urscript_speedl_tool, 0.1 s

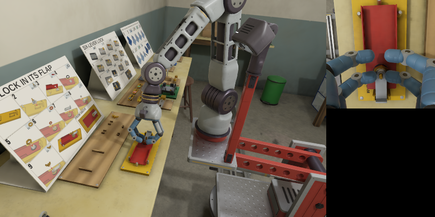R -28 503 632, -6 95 -30, -98 0 19, 13, tips 18 -15 130, 18 13 130, -18 14 130, -18 -14 130. Base. Camera 539, 4 49 87, 100 -8 0

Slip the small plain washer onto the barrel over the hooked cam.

speedl(in_tool([0.000, 0.000, 0.000, 0.00, 0.00, 0.00]), a=5)
rq_move(214)
set_thumb([0.000, 0.000, 0.000])
set_index([0.000, 0.000, 0.000])
set_middle([0.000, 0.000, 0.000])
set_ring([0.000, 0.000, 0.000])
set_base([0.000, 0.000, 0.00])
